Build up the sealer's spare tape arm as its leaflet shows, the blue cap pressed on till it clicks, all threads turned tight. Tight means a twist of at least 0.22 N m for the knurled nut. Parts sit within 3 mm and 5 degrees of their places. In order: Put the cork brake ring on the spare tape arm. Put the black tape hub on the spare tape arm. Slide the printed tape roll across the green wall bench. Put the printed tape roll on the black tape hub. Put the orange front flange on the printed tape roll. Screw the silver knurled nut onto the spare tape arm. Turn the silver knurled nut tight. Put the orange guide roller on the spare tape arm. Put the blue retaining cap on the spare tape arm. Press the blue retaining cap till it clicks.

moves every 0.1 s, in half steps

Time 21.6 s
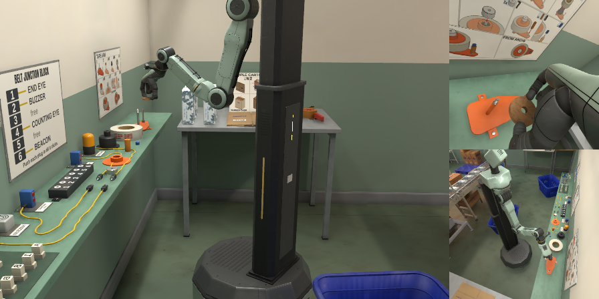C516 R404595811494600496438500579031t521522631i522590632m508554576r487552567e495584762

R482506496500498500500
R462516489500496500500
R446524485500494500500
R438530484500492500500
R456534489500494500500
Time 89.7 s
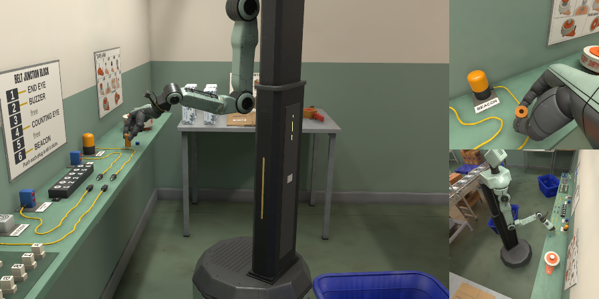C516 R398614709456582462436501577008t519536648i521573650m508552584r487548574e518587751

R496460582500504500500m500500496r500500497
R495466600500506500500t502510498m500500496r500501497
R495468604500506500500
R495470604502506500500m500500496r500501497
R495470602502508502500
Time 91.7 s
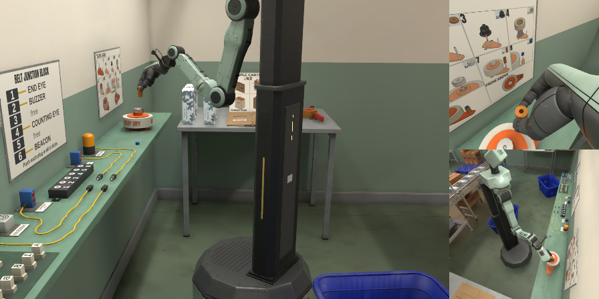C516 R392581824449581472454501589008t520536649i521573650m509554575r487552568e497583768

R496520596502506500500
R496552570
R499576542502504500500
R500572516
R500552502
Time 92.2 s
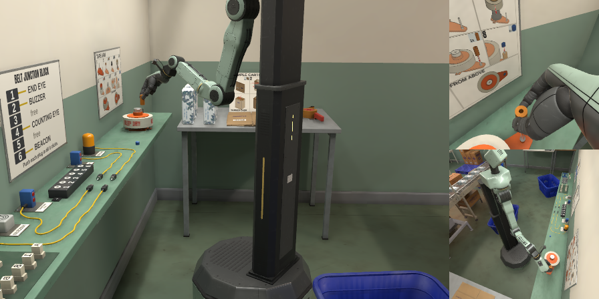C516 R391596838449582474456501590008t521536649i521573650m509554575r487552568e496582772

R502528498
R502510498
hold
hold
R498504500496502496500
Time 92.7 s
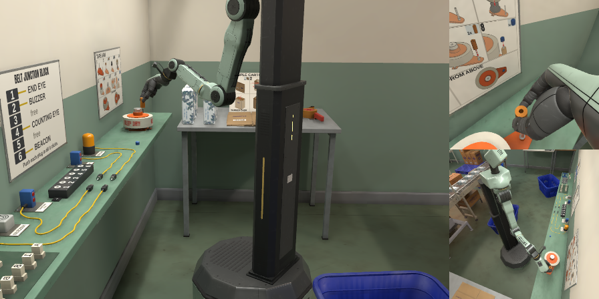C516 R392599838449582474457501590008t521536649i521573650m509554575r487552568e497583771

R496508500494502494500
R496510500496500494500
R498510500
R500512500
R500512500
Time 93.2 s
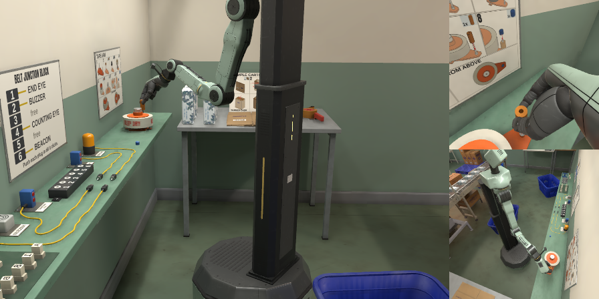C516 R391602838451583472457505590008t521536649i521573650m509554575r487552568e496582772

R500506500
hold
Rt501511497
hold
R500502500
R500522500
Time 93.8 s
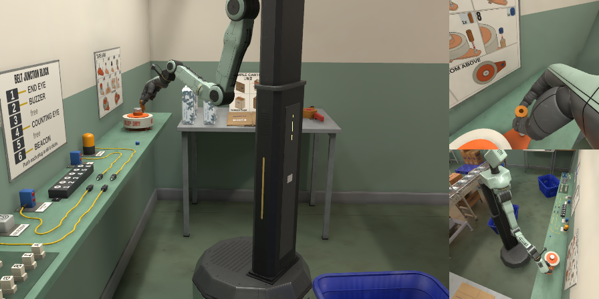C516 R391602838451583473457505590008t520536649i521573650m509554575r487552568e496582772

R500542500498500500500
R500552500
R500552500
R502540500
R502524498
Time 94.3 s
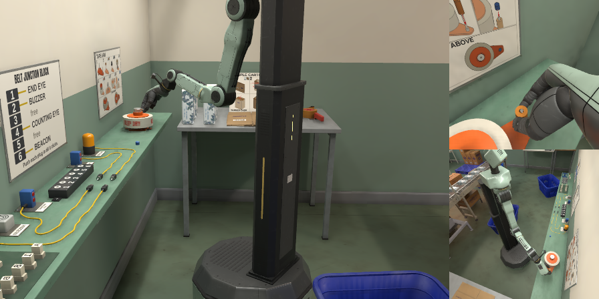C516 R391615838451583471457506590008t520536649i521573650m509554575r487552568e498583770

R500512498
R500504500
hold
hold
Rt500507498i501492498
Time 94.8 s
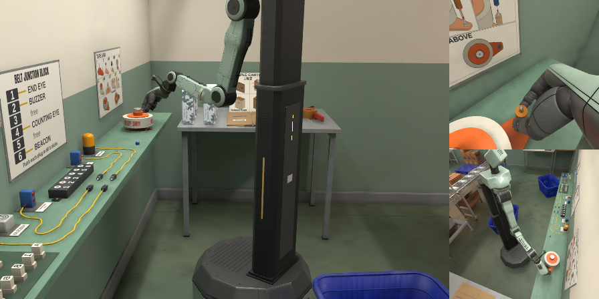C516 R391616838451583472457505590008t520536648i521573650m509554575r487552568e498583770

R500502500500498500500t500503499i500497499
Rt500499500i500501500
R500498500500502500500
R502480502t500499500i500501500
R504456502i500501500
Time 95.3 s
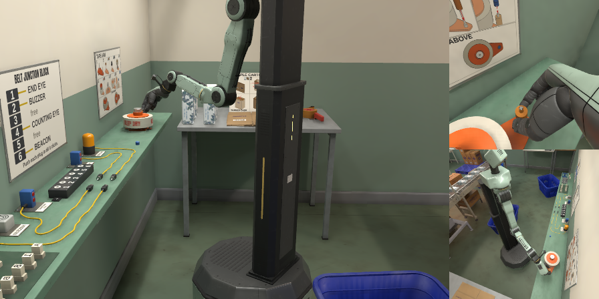C516 R392615838451583472457505590011t520534649i521575650m509554575r487552568e498583770

R508428500498500500500t500497500i499502500
R514412490t500499500m500499503r500498503
R519416466500500500500t500496500i499506500m500499505r500497507
R522434439500502500500t500493500i499508499m499499510r500497508
R520464414500502500500t499492500i499508499m499501506r500498508
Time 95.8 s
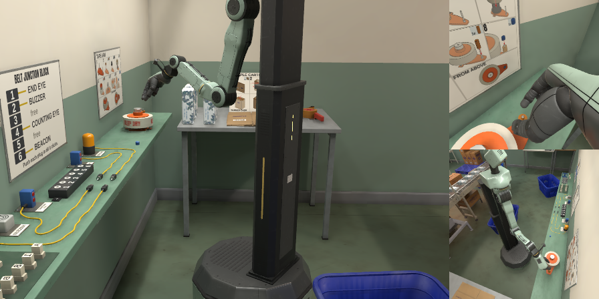C516 R396594831450582473459505591017t520530649i520581650m508552581r487549574e499584768

R520490402500502500500t500495500m500500504
R519510396500502502500m500500503r500500503
R519516396m500500503r500500502
R519518398500500500500
R519518398500502500500m500500503
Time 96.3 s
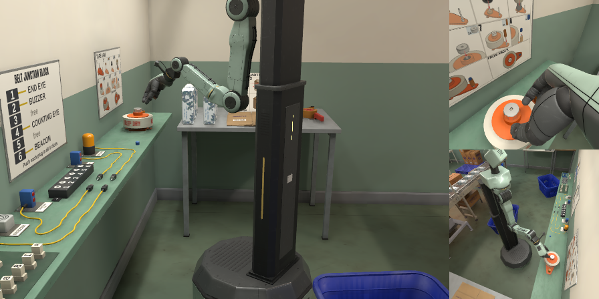C516 R401595803449582475461504592025t520525649i519587650m508553587r487548580e514587754

R519520396500502502500
R519520398500502502500
R516518402m500500501
R516516404500500500500
R516518408500502500500
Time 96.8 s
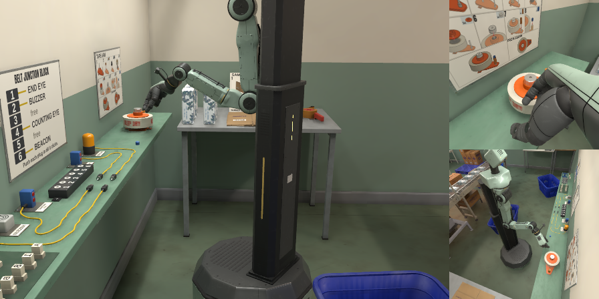C516 R406600776448582478464502593025t520525649i519587650m508552589r487548580e530586750

R514516410
R514516412498500502500
R514516414500500502500
R514518416500502500500
R512524414
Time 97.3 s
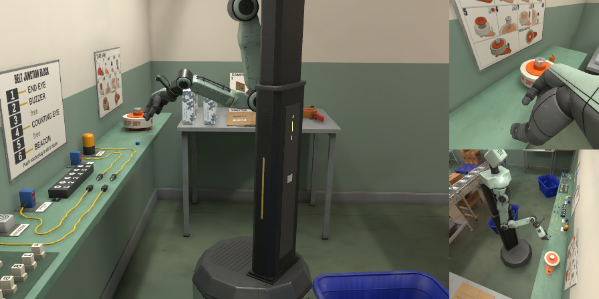C516 R410604754446582480466500594025t520525649i519587650m508552589r487548580e535585756

R506534414
R496550426498500500500
R485562444
R483558466
R484542484500500498500
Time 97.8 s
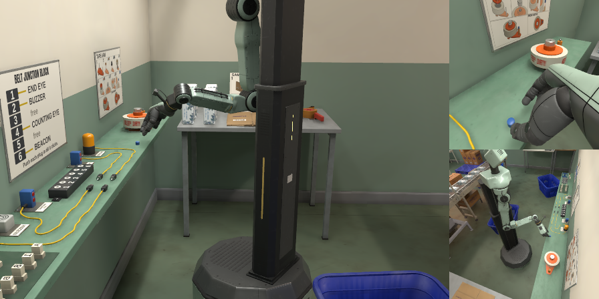C516 R409618734445581481467500594025t520525649i519587650m508552589r487548580e529586757

R492522496
hold
hold
hold
R492512498t500501500
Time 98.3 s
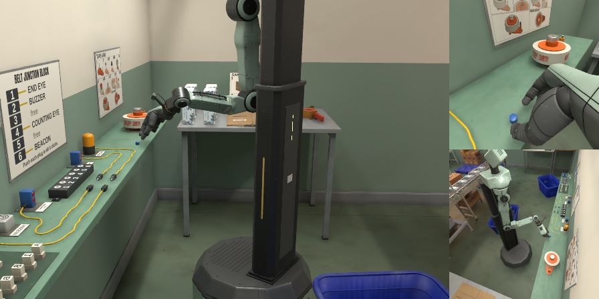C516 R408621734446582481467500594025t520525649i519587650m508552589r487548580e528586757

R484524496t500505500i501496500
R482524494
R484522496i500496500
R488520496t500504500i500497500
R490516496i500497500
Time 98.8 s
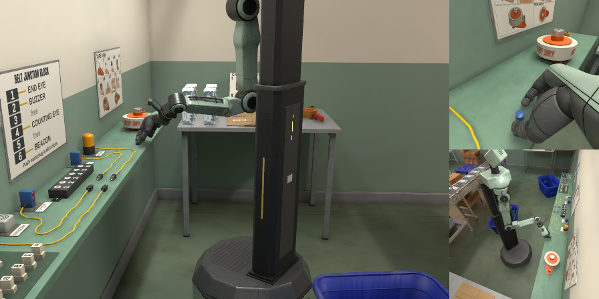C516 R404627732446582481467500594018t520530649i520583650m508552589r487548580e525587755

R494510498t499503500i500496500
R498502500t499504500
Ri500496500
Rt499504500i500496500
Rt499504500
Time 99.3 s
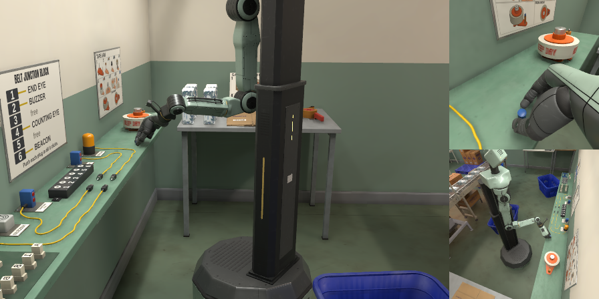C516 R403628732446582481467500594011t520535649i521578650m508552589r487548580e524587754

Rt499504500i500496500
Rt499505500i500496500
Rt499505500i501496500
Rt499505499i501496500
Rt499502499i500499500
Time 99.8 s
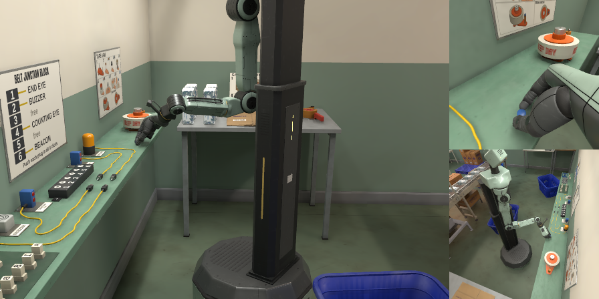C516 R403628732446582481467500594005t521539649i521573650m508552589r487548580e524587754

Rt499505498i500495498m500500499r500500499
R500502500500498500500t499509497i501492497m500500496r500500496
Rt500510497i502491497
R500500500500502500500t499509498i501493498m500500496r500500496
R498500500500502500500t499509498i501492498m500500496r500500497
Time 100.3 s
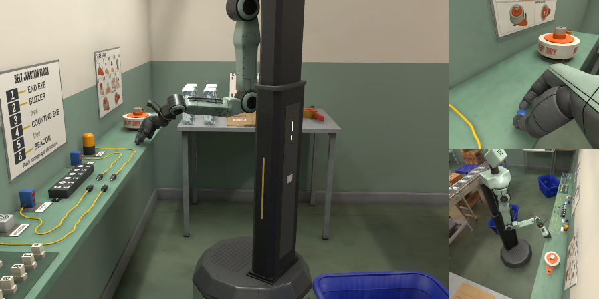C516 R404628732446582481467501594003t521540648i522572650m508552585r487548576e524587755

R498500500t499506499i500494499m500500496r500500497
Rt500505499i500495499m500500496r500500497
Rt500503499i500496499m500500496r500501497
R500498502t500505498i501494498r500501497
R500478504t500504499i501495499m500501497
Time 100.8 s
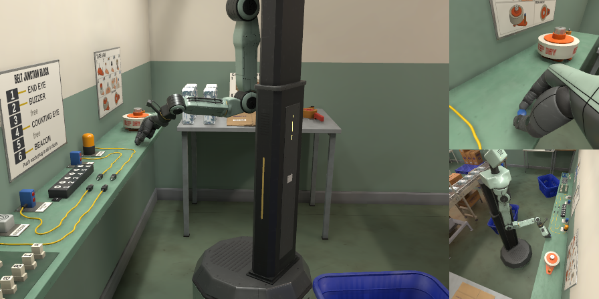C516 R403628732446582481467501594003t520540649i521572650m508553579r487549571e524587754

R498456512498502500500i501497499m500501500r500501499
R495452544498506500500t501504499r500501500
R492456576500510500500m500500502r500501501
R490460594502512500500i500496499
R490462598502512500500t501504499i500495499
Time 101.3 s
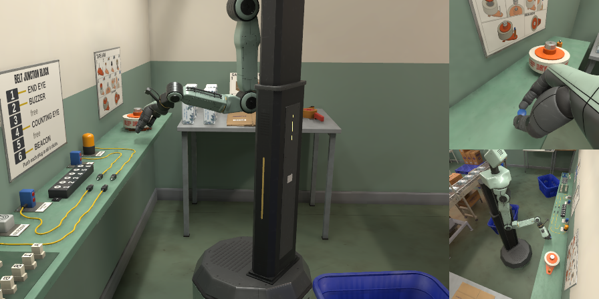C516 R402616747445582483473502596004t520540648i522573650m508553580r487550571e525587754

R489464600500512500500t501505499i500494498m500500499
R488462600500512502500t501506499i501493498m500500498r500500498
R487462600502512502500t501508498i501492497m500500497r500501497
R489464600502512500500t501509498i501492498
R489462602502512500500t501510497m500501498
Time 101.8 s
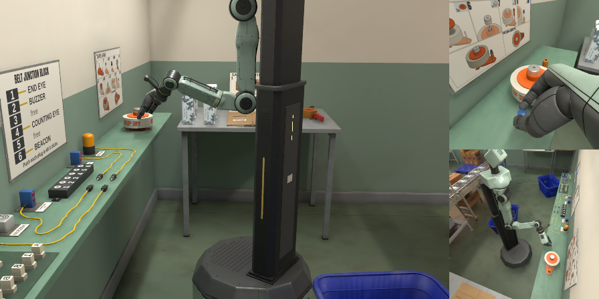C516 R399606775444582488483502598003t521540649i521572650m508553577r487551568e522587751

R487462602502512500500
R487464600502514500500t501509497i501491497
R489464600502514500500
R489462600502512500500
R487462600502512500500
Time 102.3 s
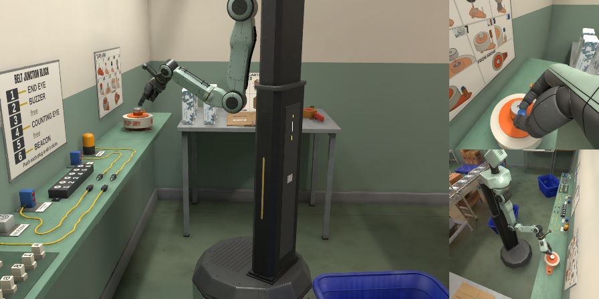C516 R395596803443582495493502600003t521541648i521572650m508554576r487551568e509586754

R487464600502514500500
R487468600502514500500
R487486600502512500500
R490512596502510500500
R494548572502510500500
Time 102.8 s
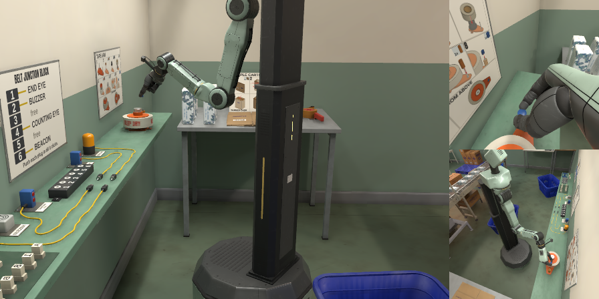C516 R392591831443582501504502600003t521541648i521572650m508554576r487551568e496584763

R495574540
R498570516
R500552502
R500528498
Rt501507499i501493498r499500499
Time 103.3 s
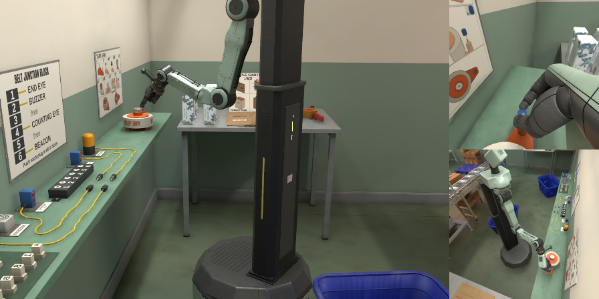C516 R391606837442582503507501600003t521541648i521572650m508554576r487551568e498584763

Rt501504499i501496499
Rt501503499m500499502r500499501
R500502498i500497499m500499503r500499503
R500508498m500499503
R500512498m500500502r500500503
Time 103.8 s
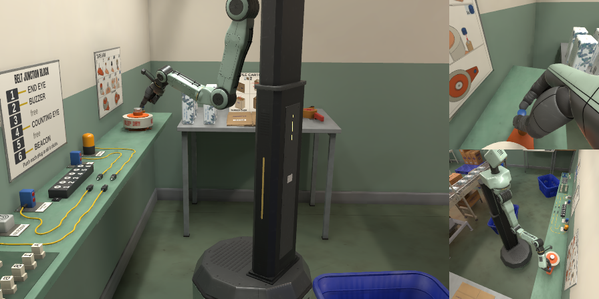C516 R391607837443582503507501600004t521540648i521573650m508553579r486550570e498584763

R500514500
R500516500
hold
hold
hold
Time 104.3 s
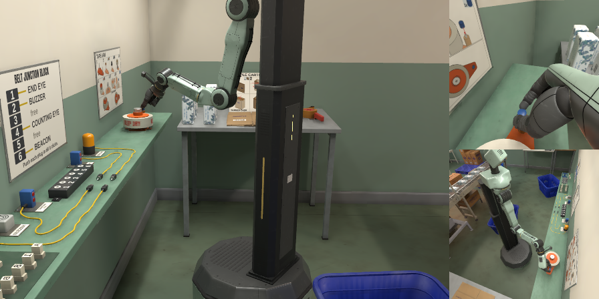C516 R391609837442582503507501600004t521540648i521573650m509553580r486551572e499584762

R500500500t500501500i500498500
Rt500499500i500499500
Ri500501500
Rt500499500
Rt500499500i500501500
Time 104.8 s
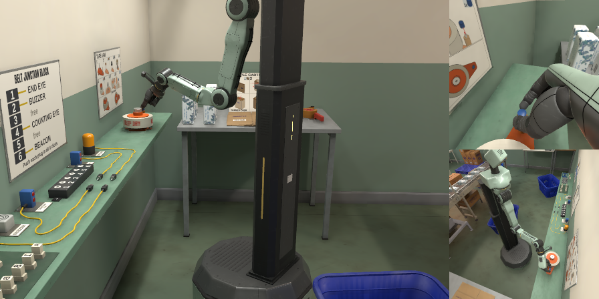C516 R391609837443582503507501600006t521539648i521574650m509553580r486551572e499584762

Ri500502500
Rt500497500i499503500
Rt500497500m500500501r500500501
Rt499497500i499502500m500500502r500499504
R500498500t499498500i500502500m500500502r500498505
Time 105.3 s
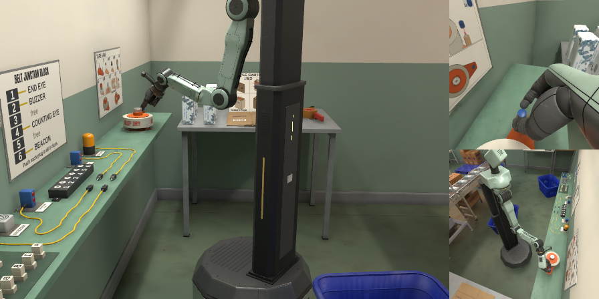C516 R391609837443582503507501600011t521535648i520577650m509553581r486550573e499584762

R500492500t499498500m500500503r500499505
R502486500t499501500i500498500m499499508r500499505
R502484500t499504500i500495500
R500486500
R500490500t500504500i501495500
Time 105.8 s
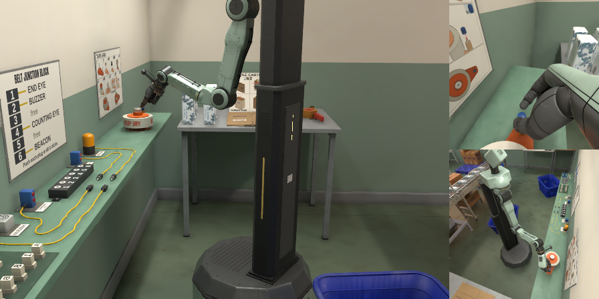C516 R392606837442582503507501600007t519537648i521575650m508552589r486548580e498584763

Rt500503500i501495500
R500500500t500503500i500495500
Rt500503500i500495500
Rt500504500i500495500
Ri501495500
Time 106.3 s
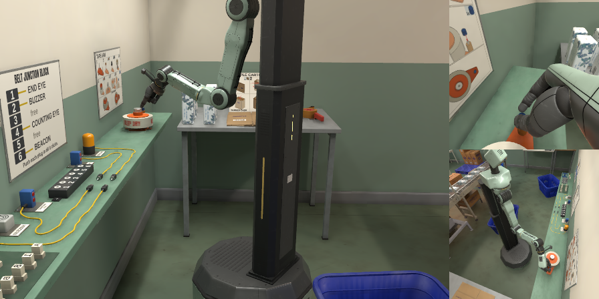C516 R392606836443582503507501600000t520542648i522568650m508552589r486549580e498584763

R500506500t500504500i501494500
R500514500t500504500
R500518500t500504500
R500518500t500499500
R502518498500502500500t500504498i501495498m500500499r500500499
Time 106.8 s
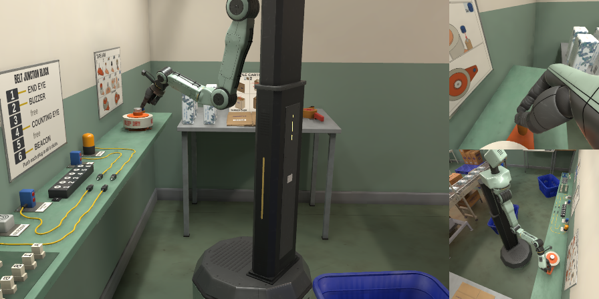C516 R392608837442581504507500600000t520546649i523563651m508552589r486549580e499584763

R500512498t500505498i501493498m500500497r500500497
R500502498m500500496r500500496
R500490498t500507498i501492497m500500496
R500490498t500507498i501491497m500500496r500500497
R500492498t500508498i501491497m501500496r500500497
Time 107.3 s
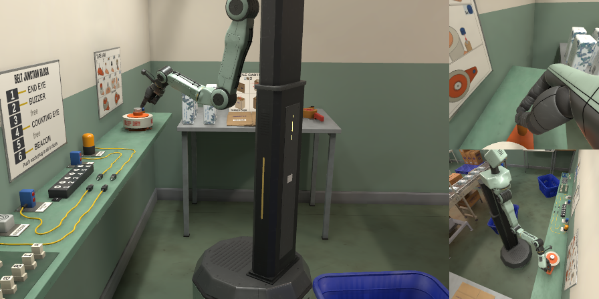C516 R392606837442581504508500600000t520546648i523561650m508553584r486549576e498584762

R500496500t500509498i501490497m501500496r500500497
Rt501511497i502489496m500500496r500501497
Rt501512496i502489496m500500496r500501497
Rt501513496i502488496r500501497
R508490498t501510497i501491497m500500499r500500499
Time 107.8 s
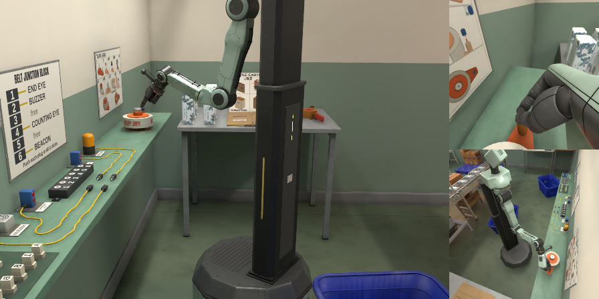C516 R392606837442582504507501600000t519547648i523561650m508553578r486550571e498584763

R522470497t501499499i499505501m500500505r500499503
R536448491t501500500i499508502m500500507r500499507
R548430485498500500500t500495500i499510501m500500507r500498508
R553422477t500492500i500507499m500500507r500500506
R553422469500500500500t500489500i498515500m500500505
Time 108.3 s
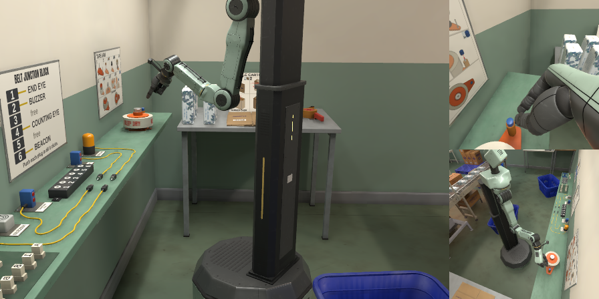C516 R402591833442581504508501600000t519543648i522567651m508552586r486548578e502585761

R545432469t500488500i498513498
R531450477t500489501i498515500
R518472486t500489500i498512499
Rt500489500i499512500
R500498500t500489500i499512500
